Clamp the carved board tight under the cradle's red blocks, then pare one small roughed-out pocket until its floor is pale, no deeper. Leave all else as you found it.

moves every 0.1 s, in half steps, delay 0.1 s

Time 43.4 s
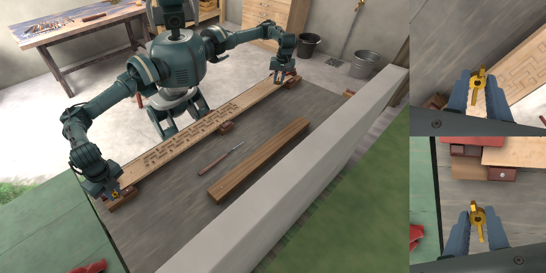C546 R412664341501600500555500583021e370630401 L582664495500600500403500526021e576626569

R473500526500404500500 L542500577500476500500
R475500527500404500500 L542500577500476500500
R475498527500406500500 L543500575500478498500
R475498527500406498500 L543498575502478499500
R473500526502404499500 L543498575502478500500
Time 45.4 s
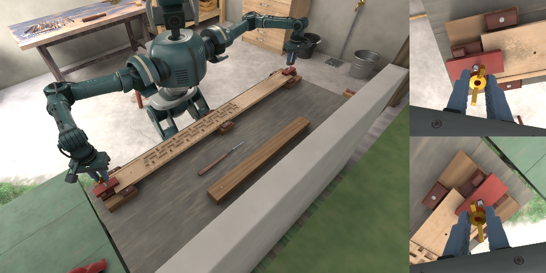C546 R394668359500600500400500491021e353617421 L612668547500600500404500472021e556623595

R498516500 L501514502500500498500
hold
L500500500
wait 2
R500502500 L500502500
R500504500 L500504500
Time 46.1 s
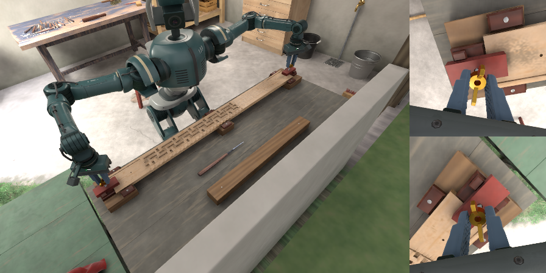C546 R393671359500600500400500491021e353616421 L613671548501600500404501472021e555623596

R500508500 L500508500
R500508500 L500510500
R500510500 L500510500
R500512500 L500510500
R500500500 L500498500
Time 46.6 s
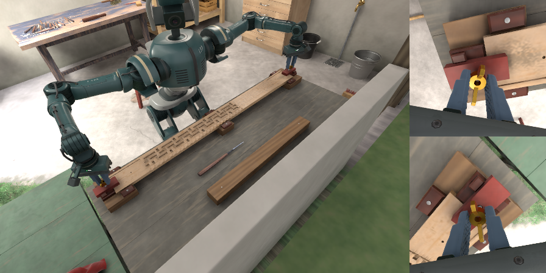C546 R393672359500600499400500491021e353616421 L613673548500600500404500472021e555623596

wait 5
R500502500
R500504500
R500506500
hold
R500508500
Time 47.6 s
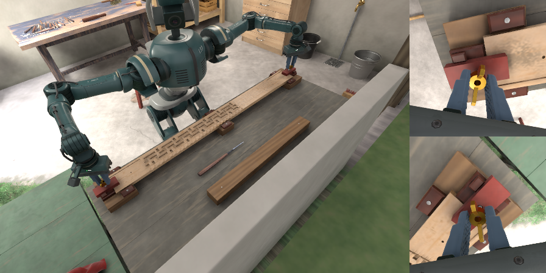C546 R393672359500600499400500491021e353616421 L613673548500600500404500472021e555623596

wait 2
R500506498
R499506498
R498506500
R498506501
R500506502
hold
R501508502
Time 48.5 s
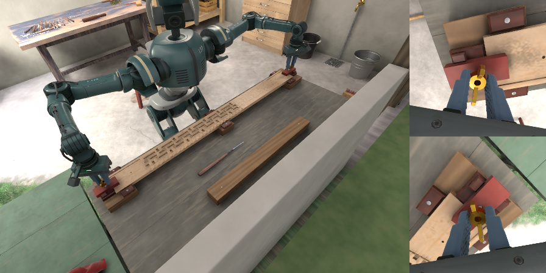C546 R393672359500600499400500491021e353616421 L613673548500600500404500472021e555623596

hold
R504506501
hold
R502508499
hold
R501506496
R499506496
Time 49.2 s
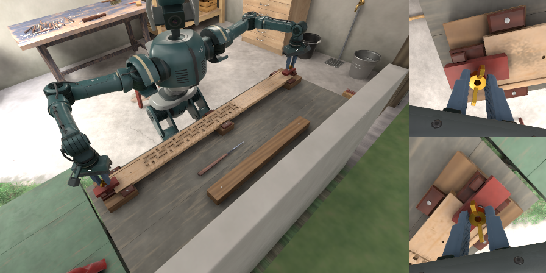C546 R394672359499600500400499491021e353616421 L613673548500600500404500472021e555623596

R497508497
hold
R494506499
R494506500
R493506502
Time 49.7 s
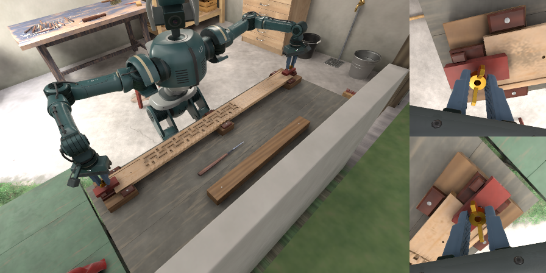C546 R393672358500600499400500491021e353616421 L613673548500600500404500472021e555623596

R495508505
R497506505
R501500502
R502502500500500500500
R500506500
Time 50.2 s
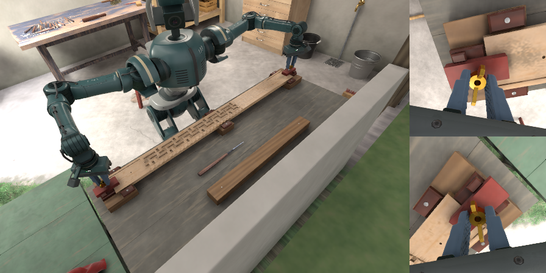C546 R393673359500600499400500491021e353616422 L613673548500600500404501472021e555623596

R500510500
R500510500
R500510500498500500500
R500512500
R500514500
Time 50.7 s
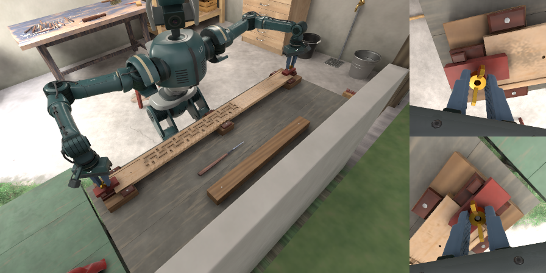C546 R393674359500600498400500491021e353616422 L613673548500600500404500472021e555623596

R500514500502500500500
hold
R500512500
hold
hold
R500502498500500500500
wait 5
L500502498
L500508498
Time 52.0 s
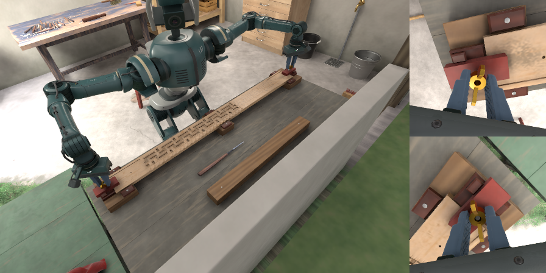C546 R393674359500600498400500491021e353616422 L613673548500600500404500472021e555623596

L500512500
L500512500
L500506500
hold
L500506500
hold
R500502498500502500500 L500506500500502500500
R500502498500536500500 L500506500500536500500
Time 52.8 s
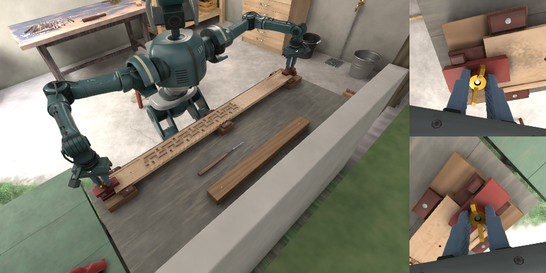C546 R393674359500600498400500491021e353616422 L613675548501600500404501472021e555623596

R500502498500578500500 L500508500500578500500
R500504498500604500500 L500508500498604500500
R500504498500608500500 L500508500498610501500
R500504498500608500500 L502508500500610500500
R500504498500610500500 L502508500500610500500e505506497
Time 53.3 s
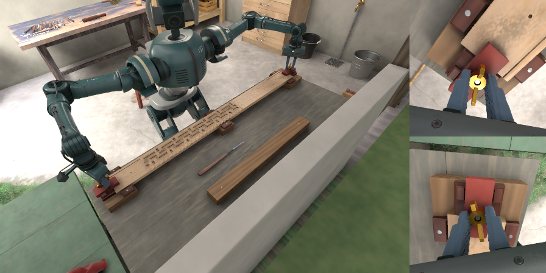C546 R393674359500600498421501561021e353615422 L612675548501600499411501546021e555622596

R500504498500610500500 L502508500500610500500
R500504498500610500500 L502508499500610500500
R500504498500610500500 L502508499500610500500
R500504498500610500500e500504498 L502508499500610500500
R500504498500610500500 L504508499498610500500
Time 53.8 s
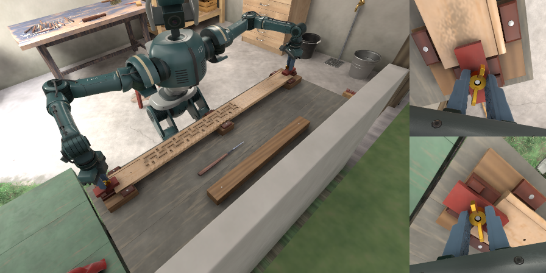C546 R393674359500600498498502600021e353614422 L612675548500600500480500598021e555623596

R500504498500610500500 L502508499498610500500
R500504498500610500500 L503508497500610500500e505506497
R500504498500610500500 L503508497500610500500
R500504498500610500500 L503508497498610500500
R500504498500612500500 L503508497498612500500
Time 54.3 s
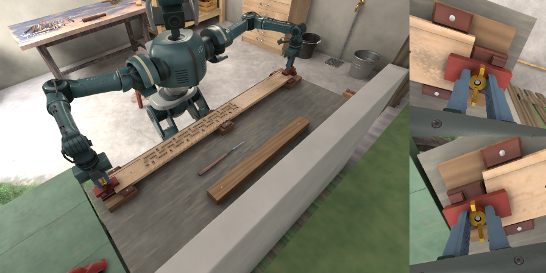C546 R393674359500600498582501557021e353614422 L612675548500600500571499571021e555623596

R500504498500612500500 L503508495498612500500
R500504498500610500500 L501508494500610502500
R499504498500610500500 L501508494500610502500e502508500
R499504498500610500500e500504498 L501508494498610501500
R499504498500610500500 L501508494498612501500
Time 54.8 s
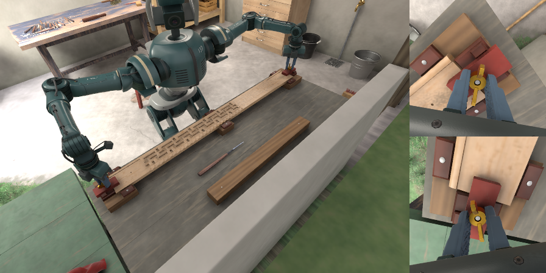C546 R393674359500600498589499454021e353613422 L613675548501600500596500470021e555623596

R499504498500610500500 L499508496498612500500
R499504498500610500500 L499508496498610500500
R499504498500610500500 L499506496498610501500
R499504498500610500500 L499506496500612502500
R499504498500610500500 L499506496500612502500
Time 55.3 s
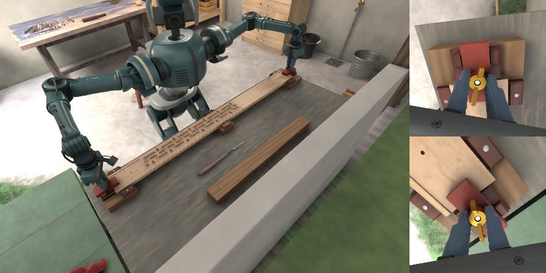C546 R393674359500600498510498401021e353612422 L613675548501600500527500404021e555623596

R499504498500610500500 L499506498500610502500
R498504500500610500540 L499508498498608501540
R498504500500576500540 L499508498498574500540e500506502
R498504500500534500540 L499502498500534500537
R500500498500506500533 L500498500
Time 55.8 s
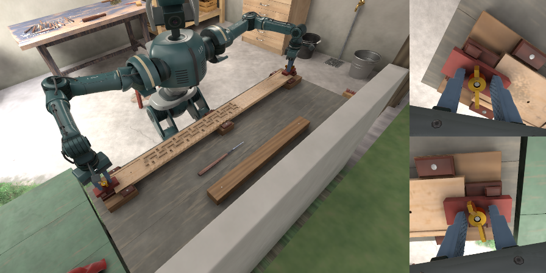C546 R393675359500600498436499423031e354611422 L613676548501600500450500414035e555623596

R500500500500500500500
hold
R500500500
hold
R500500498500498500500 L500500500500496500500
R500500500500462500500e498510500 L500500500500462500500
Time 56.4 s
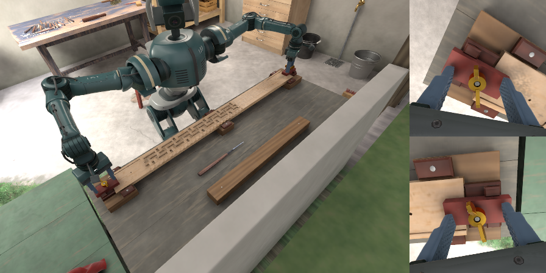C546 R393675358500600498434499425064e354611422 L613676548500600500447500415063e555624596

R500500500500418500500 L500500500500418500500
R500502500500392500500 L500500500500392500500
R500502500500386500500 L500500500500386500500
R500500500500386500500 L500500500502386500500
R500500500500386500500 L500500500502386500500
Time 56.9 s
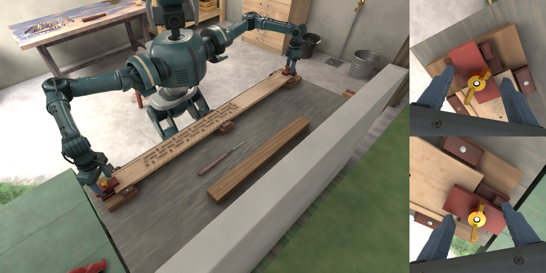C546 R393675358500600498487498401064e353612422 L613676548500600499503499400063e555623596

R500500500500386500500 L500502500502386500500e500506502
R500500500500386500500 L500502500502386500500
R500500500500386500500 L500500500502386500500
R500500500500386500500 L500500500502386499500
R500500500500386500500 L500500500500386498500
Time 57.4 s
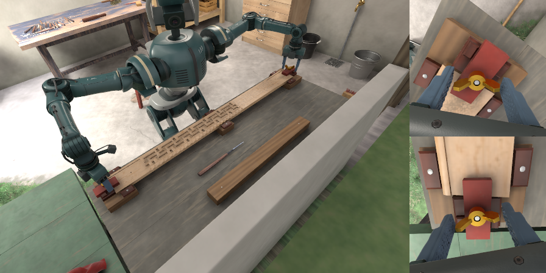C546 R393675358500600499585499447064e353613422 L613676548500600500592500462063e555623596

R500500500500386500500e498508501 L500500500500386500500
R500500500500386500500 L500500500500386500500
R500500500500386500500 L500500500502386500500e500506502
R500500500500386500500 L500500500502386500500
R500500500500386500500 L500500500500386500500
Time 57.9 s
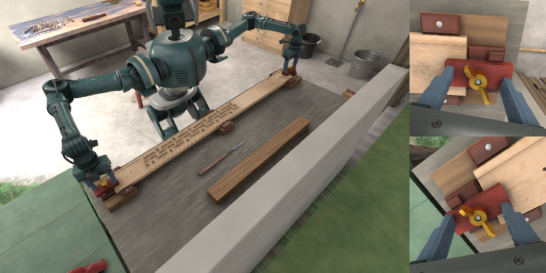C546 R393675358500600498589501546064e353614422 L613676548501600500580500560063e555623596

R500500500500386500500 L500500500500386500500
R500500500500386500500 L500500500500386500500
R500500500500386500500 L500500500502386500500
R500500500500386500500 L500500500502386500500e500506502
R500500500500386500500 L500500500500386500500
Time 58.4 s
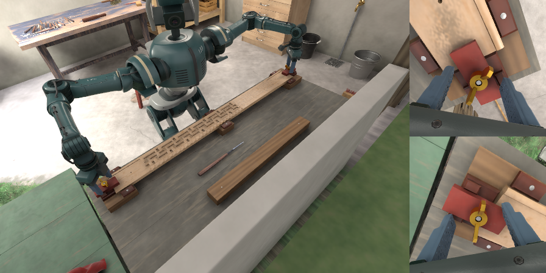C546 R393675358500600499505501600064e353614422 L613676548500600500488500599063e555622596

R500500500500386500500e498508501 L500500500500386498500
R500500500498386500500 L500500500502386500500
R500500500498386500500 L500500500502386500500
R500500500500386500500 L500502500500386500500
R500500500500386500500 L500500500500386498500
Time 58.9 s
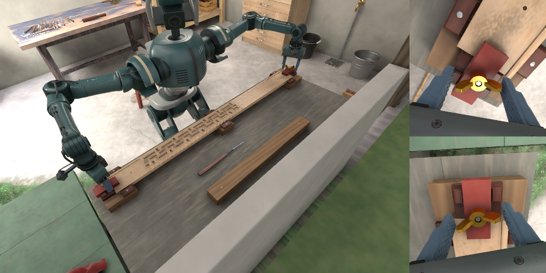C546 R393675358500600498417501555064e353615422 L613676548500600500408500540063e555623596

R500500500500386500500 L500498500500386500500e500506502
R500500500500388500460 L500500500500388500460
R500500500500422500460 L500502500502424500460
R500500500500468500460 L500500500502468500460
R500500500500494500460 L500500498500494500460
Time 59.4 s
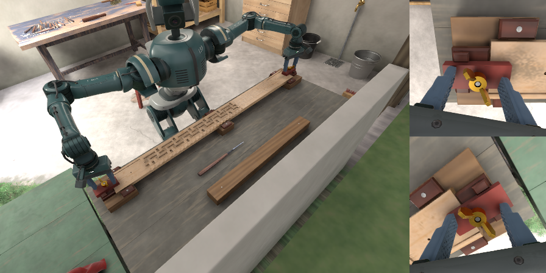C546 R393675358500600498407500464054e353615422 L613676548500600500414500450054e555623596

R500500500500500500460 L500500500500500500460
R500500500500500500464 L500500500500500500464
hold
hold
hold
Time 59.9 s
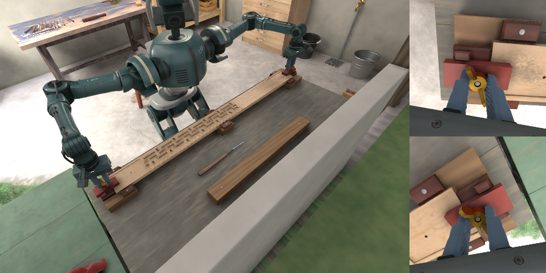C546 R393675359500600498408500462021e353615422 L613676548500600500415500447021e555623596

hold
R500502500500548500500 L500500498498546500500
R500502500500594500500e500506498 L500500498498594500500
R500502500500612500500 L500500498498614500500
R500502500500614500500 L500500498498616500500
R500502500500614500500 L500500498498614500500
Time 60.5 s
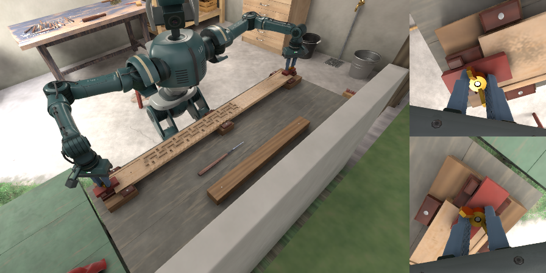C546 R393675359500600498400501504021e353616422 L612676548500600500401500486021e555623596

R500502500500614500500 L500500498498616500500
R500502498500614500500 L502500499498616500500
R500502498500614500500 L502500499498616500500e500506502
R500502498500616500500 L502500499498616500500
R500502498500616500500 L502500499498616500500
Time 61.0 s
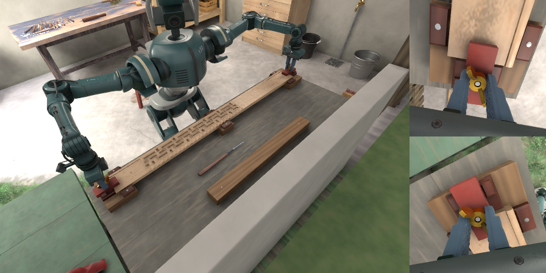C546 R393675359500600498452502588021e353615422 L612676548500600500438500578021e555623596

R500502498500616500500 L502500499498616500500
R500502498500614500500e500504498 L502500499498616500500
R500502498500614500500 L503500497498616500500
R500502498500616500500 L503500497498616500500
R500502498500616500500 L503500497498616500500e505506497
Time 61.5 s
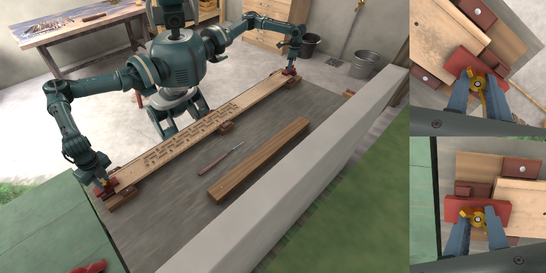C546 R393675359500600498560501580021e353614422 L612676548501600500546500589021e555622596

R501502496500614500500 L503500497498616501500
R501502496500614500500 L501500496498616501500
R501502496500616500500 L501500496498616500500
R499502496498616500500 L501500496498616500500
R499502498498616500500 L501500496498616501500
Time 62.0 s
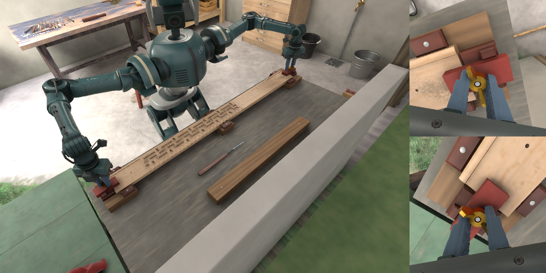C546 R393675359500600499599500488021e353613422 L612676548501600500600499506021e555623596

R499502498500614500500e500502500 L501500496498616501500e502506499
R499502498500614500500 L501500496498616500500
R499502498500614500500 L501500496498616500500
R499502498500616500500 L499500496498616500500
R499502498500616502500 L499500496498616501500
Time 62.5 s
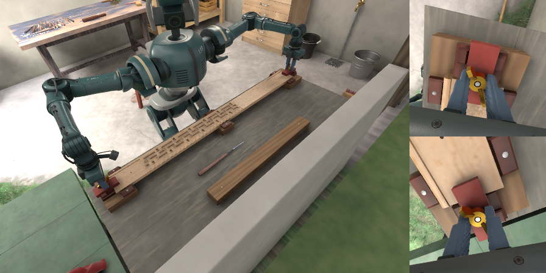C546 R393675359500600499540499408021e353613422 L613676548501600500556500417021e555623596

R499502498500614502500 L499500498498616501500
R499502498500614500500 L499500498498616500500e502508500
R498502500500608500540e497502503 L499500498498608500540
R498502500500568500540 L499500498500568502540
R500502500500526500538 L499500498500528500540
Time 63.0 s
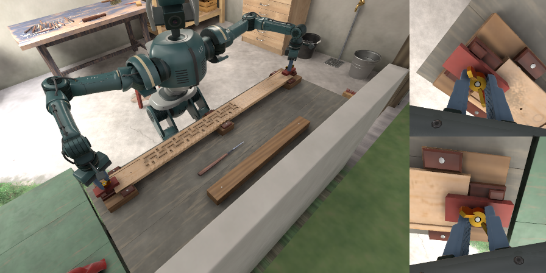C546 R393675359500600499450499414021e354612422 L613676548501600500466500406021e555624596

R500500500 L502500500500504500534
hold
L500500500
hold
hold
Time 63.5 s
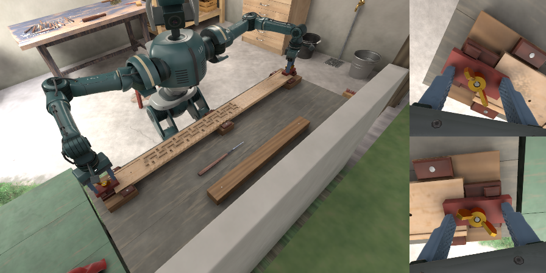C546 R393675358500600498433499426063e353612422 L613676547500600500447500415063e555624596

R500500500500492500500 L500500500500492500500
R500500500500454500500 L500500500500454500500
R500500500500412500500 L500500500500414500500
R500500500500392500500 L500500500500392500500
R500500500500386500500 L500500500500386500500
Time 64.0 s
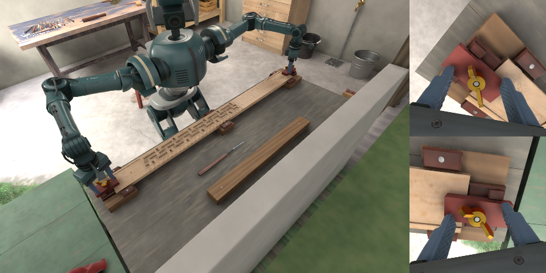C546 R393675358500600498460499408063e353612422 L613676547500600500476500403063e555623596

R500500500500386500500 L500500500502384500500
R500500500500386500500 L500500500502386500500
R500500500500386500500 L500500500502386499500e500506502
R500500500500386500500 L500500502502386499500
R500500500500386500500 L500500500500386500500
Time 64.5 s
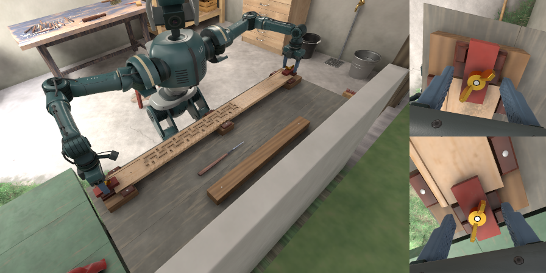C546 R393675358500600498550499413063e353613422 L613676547500600500564500423063e555623596

R500500498500386500500 L500500500500386500500
R500500498500386500500 L500500500500386500500
R500500500500386500500e498510500 L500500500502388500500
R500500500500386500500 L500500500502386500500e502502499
R502500500500386500500 L500500500500386500500
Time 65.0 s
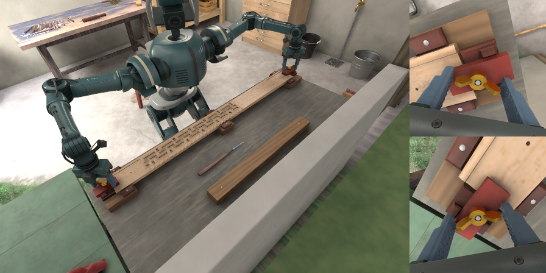C546 R393675358500600498600500498063e353614422 L613676548501600500599499516063e555622596

R500500500500386500500 L500500500500386500500
R500500500500386500500 L500500500502386500500
R500500500500386500500 L500500500502384500500e500506502
R500500500500386500500 L500500500500386500500
R500500500500386500500 L500500500500386500500
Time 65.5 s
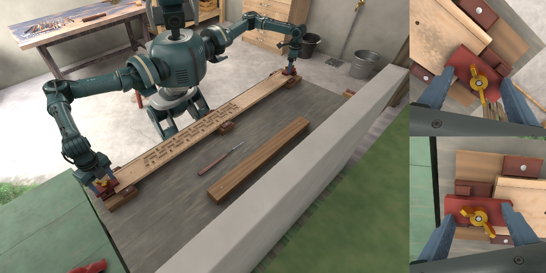C546 R393675358500600498543501590063e353614422 L613676548500600500526500597063e555623596

R500500500500394500460 L500500500502394500460
R500500500500432500460 L500500500500432500460
R500500500500472500460 L500500500500474500460
R500500500500496500460 L500500500500496500460
R500500500500500500460 L500500500500500500460
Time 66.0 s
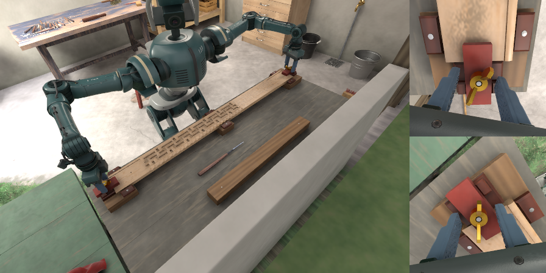C546 R393675358500600499473501596047e353615422 L613676548500600499456501590048e555623596

R500500500500500500467 L500500500500500500465
hold
hold
hold
hold
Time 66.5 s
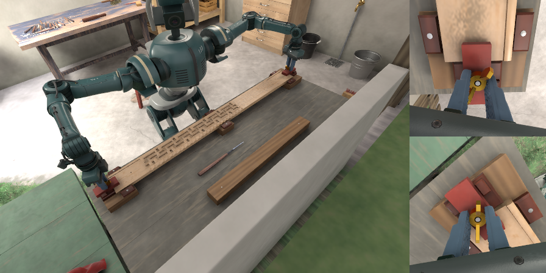C546 R393675359500600499472501596021e353615422 L612676548500600500456500590020e555623596

R500500498498548501500 L500500498500548500500
R500500498498594501500 L500500498500594500500
R500500498500614500500 L500500498498614500500
R500500498500614500500e500504500 L500500498498614500500e501506502
R500500498500614500500 L500500498498614500500
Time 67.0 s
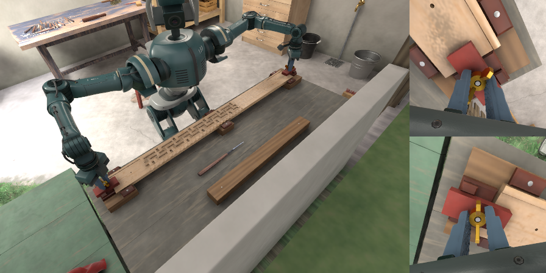C546 R393675359500600499535501594020e353614422 L612676548500600500518500598020e555622596

R500500498498614500500 L500500498498614500500
R500500498498616500500 L500500498498614501500
R500500498500614500500 L500500498498614501500
R500500498500614500500 L500500498498614501500
R500502498500614500500 L500500498498614501500e500506502
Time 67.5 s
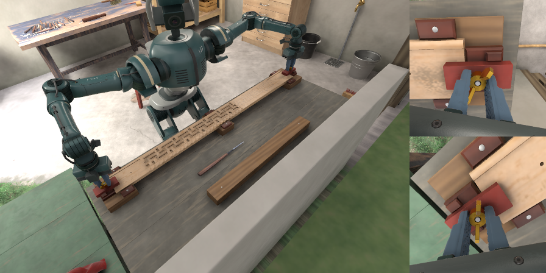C546 R393675359500600499598500518020e353614422 L612676548501600500594499535020e555623596

R499502498500614500500 L500500498498614501500
R499502498500614500500e500504498 L500500498498614501500
R499502498500616500500 L500500498498614500500
R499502498500616500500 L500500498498614500500
R499502498500616502500 L500500498498614500500
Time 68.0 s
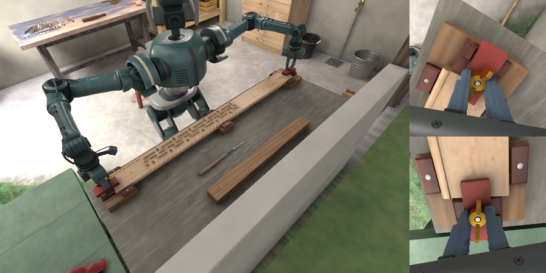C546 R393675359501600499565499424020e353613422 L612676548501600500578500437020e555623596

R499502498500614502500 L500500498498614500500
R499502498500614500500 L500500498498616501500e502508500
R499502498500614500500 L500500498498614501500
R499502498500614500500 L500500498498614500500
R499502498500608500540 L500500498498606500540
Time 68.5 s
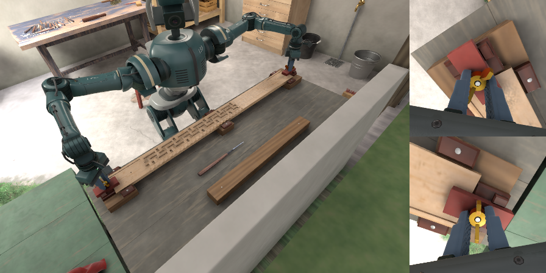C546 R393675359500600499478499403020e354612422 L612676548500600500495500400020e555624596

R498502500500570500540 L500500498498568500540
R500500500500526500539 L500500498500526500538
hold
R500500500
hold
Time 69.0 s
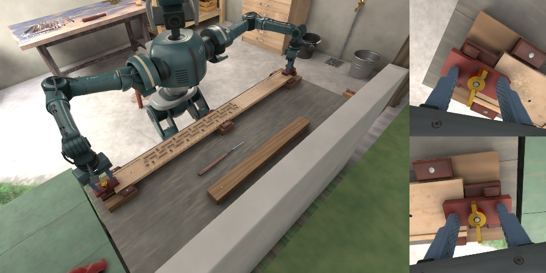C546 R393675358500600498432499426056e354611422 L613676547501600500447501415056e555623596

hold
hold
R500500500500492500500 L500500502500492500500
R500500500500454500500e498508500 L500500500500454500500
R500500500500412500500 L500500500500412500500
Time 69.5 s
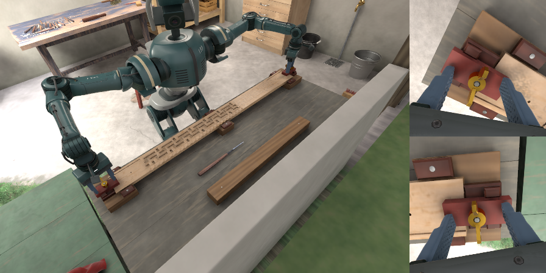C546 R393675358500600498437499423063e354611422 L613676548501600500452500412063e555623596

R500500500500390500500 L500500500500390500500
R500500500500386502500 L500500500500386500500e502504499
R500500500500386500500 L500500500502386500500
R500500500500386500500 L500500500502386500500
R500500500500386500500 L500500500502386500500
